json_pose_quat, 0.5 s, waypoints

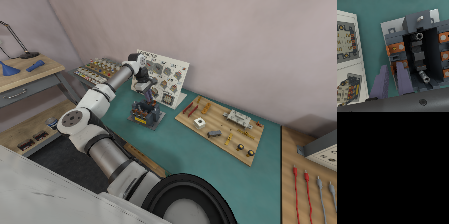R 702 312 105, -2 -18 -98, -100 10 0, 16. Base. Head 20 47. Camera 245 27 551, 64 23 -73, 34 -94 0
{"arm": {"position": [0.702, 0.312, 0.105], "rotation": [0.065, 0.668, -0.739, 0.060], "gripper": 0.016}, "base": [0.000, 0.000, 0.000], "head": [0.345, 0.820]}

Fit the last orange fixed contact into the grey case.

{"arm": {"position": [0.702, 0.296, 0.125], "rotation": [0.060, 0.693, -0.716, 0.056]}, "head": [0.333, 0.818]}
